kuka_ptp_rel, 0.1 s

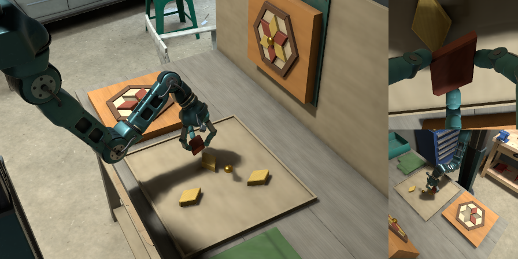R joints -14 21 103 -31 -96 -140, 517 50 92, 0 -1 -100, -80 60 -1, 50, tips 0 -35 152, 28 16 152, -28 16 152. Torso joints 695. Base. Camera 43 -1060 1098, 31 72 -62, 90 -43 -6

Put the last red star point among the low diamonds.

PTP_REL {A1 -3.41, A2 0.29, A3 -0.57, A4 0.97, A5 0.93, A6 -1.43}
GRIP(35.4)
SET_middle({middle_x -0.9, middle_y -1.1, middle_z -0.1})
